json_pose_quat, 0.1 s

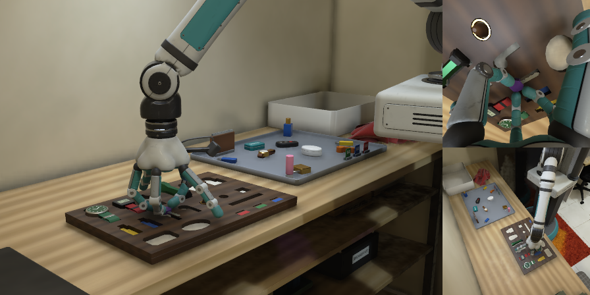R 518 360 808, 0 0 -100, 22 98 0, 21, tips 0 -19 133, 112 -36 129, 11 15 133, -11 15 133, -113 -36 129. Base. Camera -108 1140 1179, 52 -82 -24, -85 -53 -1
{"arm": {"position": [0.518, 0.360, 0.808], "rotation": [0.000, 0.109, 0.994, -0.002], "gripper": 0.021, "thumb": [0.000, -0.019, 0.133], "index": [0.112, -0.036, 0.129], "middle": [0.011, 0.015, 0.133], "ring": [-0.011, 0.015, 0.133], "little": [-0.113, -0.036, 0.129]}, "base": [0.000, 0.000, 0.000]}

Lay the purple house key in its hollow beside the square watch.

{"arm": {"position": [0.518, 0.361, 0.805], "gripper": 0.006, "thumb": [0.000, -0.014, 0.130], "index": [0.111, -0.036, 0.129], "middle": [0.009, 0.012, 0.131], "ring": [-0.010, 0.013, 0.132], "little": [-0.113, -0.036, 0.130]}}
